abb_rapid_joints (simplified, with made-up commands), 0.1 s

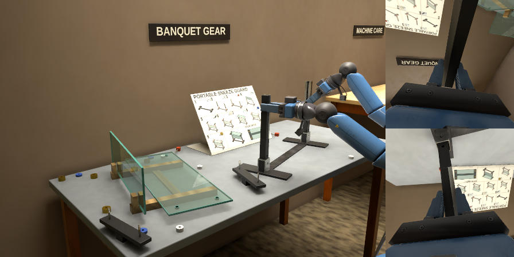R joints 5 14 127 4 -96 -4, 593 -243 220, 71 1 -70, -2 100 -1, 29. L joints 2 -6 128 0 -32 1, 591 234 272, 100 4 1, -4 100 -1, 29. Torso joints 551. Base. Camera -13 1429 532, 61 -75 -25, -78 -63 -2
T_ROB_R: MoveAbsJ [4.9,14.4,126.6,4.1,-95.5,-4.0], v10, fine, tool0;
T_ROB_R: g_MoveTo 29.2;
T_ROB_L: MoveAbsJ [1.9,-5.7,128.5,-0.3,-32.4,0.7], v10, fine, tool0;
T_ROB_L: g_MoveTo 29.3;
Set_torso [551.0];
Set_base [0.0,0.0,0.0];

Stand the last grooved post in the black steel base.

T_ROB_R: MoveAbsJ [4.8,12.8,125.9,3.9,-93.0,-4.2], v80, fine, tool0;
T_ROB_R: g_MoveTo 0.8;
T_ROB_L: MoveAbsJ [1.9,-6.7,126.7,-0.4,-29.4,0.8], v80, fine, tool0;
T_ROB_L: g_MoveTo 0.0;
Set_base [0.3,0.2,0.0];
